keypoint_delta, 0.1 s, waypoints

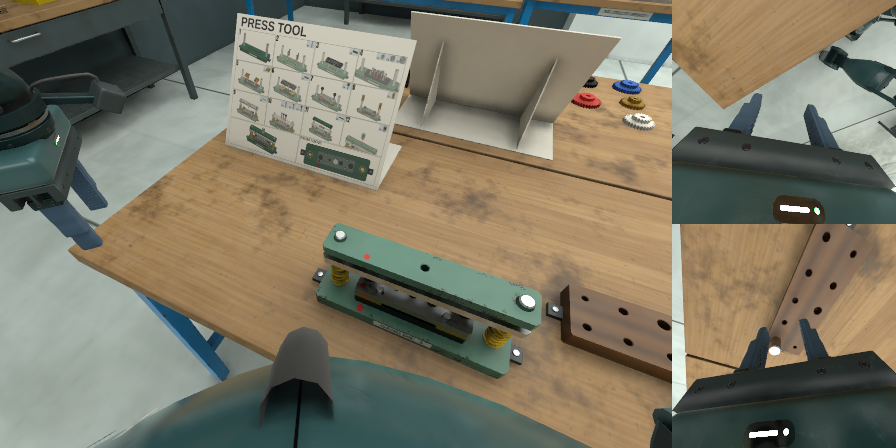R 481 345 132, 0 100 0, -21 0 98, 43. L -302 284 265, 0 100 0, 37 0 -93, 60. Base. Head -5 48. Camera 1325, 0 74 67, 100 0 0

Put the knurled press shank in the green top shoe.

R549500490503500500501500500 L500500500499499500500500501 B500500500
